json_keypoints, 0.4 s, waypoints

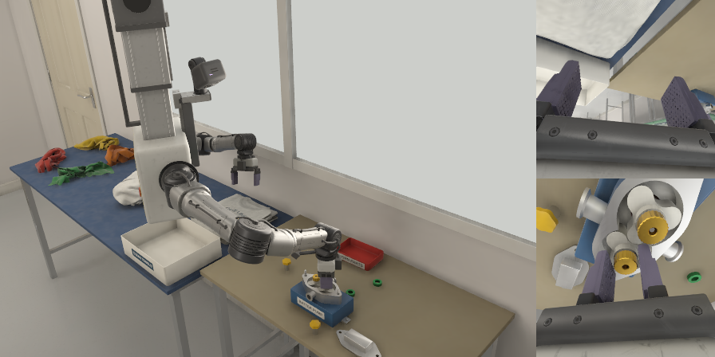R 451 -439 120, 0 0 -100, 36 93 0, 30. L 326 221 190, -13 -32 -94, 79 -61 9, 94. Base. Camera -3 -1705 1173, 19 87 -45, 97 -25 -6
{"right": {"points": [451.4, -438.8, 240.1, 442.6, -462.2, 120.2, 460.3, -415.9, 120.0]}, "left": {"points": [342.3, 258.6, 303.0, 371.3, 186.1, 195.5, 281.1, 255.1, 185.1]}, "base": [0.0, 0.0, 0.000]}

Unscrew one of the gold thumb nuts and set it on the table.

{"right": {"points": [451.1, -439.1, 240.3, 435.2, -443.4, 120.3, 466.7, -435.2, 120.2]}, "left": {"points": [342.2, 258.4, 303.0, 371.1, 185.9, 195.5, 280.9, 254.9, 185.1]}}
